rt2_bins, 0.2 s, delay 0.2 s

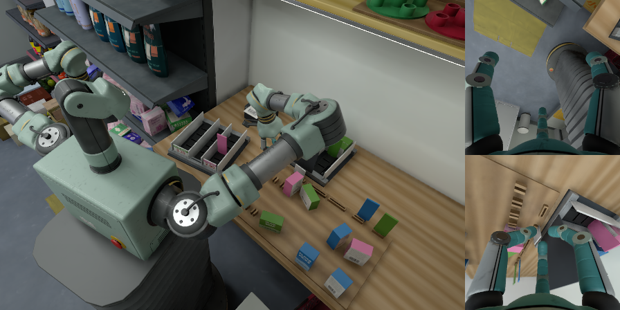R 526 -228 132, 17 -26 -95, 91 -33 25, 23, tips 0 -20 146, 17 10 146, -17 10 147. L 272 401 205, 0 0 -100, 68 -74 0, 142, tips 0 82 147, 71 -41 147, -71 -41 147. Base. Camera -200 -450 929, 57 32 -75, 50 -87 1

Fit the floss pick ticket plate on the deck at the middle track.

0 130 104 118 123 125 134 214 128 128 128 128 128 128 128 128 128 128 128 128 128 128 128 0 128 128 128 128 128 128 128 128 128 128 128 128
